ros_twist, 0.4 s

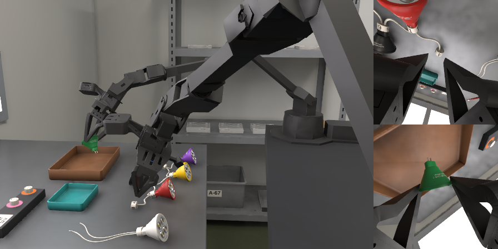R 672 -149 76, 45 44 -78, -12 89 44, 49. L 446 75 49, 41 -10 -90, -11 98 -16, 28. Camera 214 706 355, 20 -95 -24, -98 -21 1

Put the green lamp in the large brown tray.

right_twist: {linear: {x: 0.003, y: 0.001, z: -0.006}, angular: {x: 0.00, y: -0.02, z: 0.00}}
right_gripper: {position: 0.039}
left_twist: {linear: {x: -0.002, y: 0.001, z: 0.005}, angular: {x: 0.00, y: 0.00, z: 0.00}}
left_gripper: {position: 0.028}
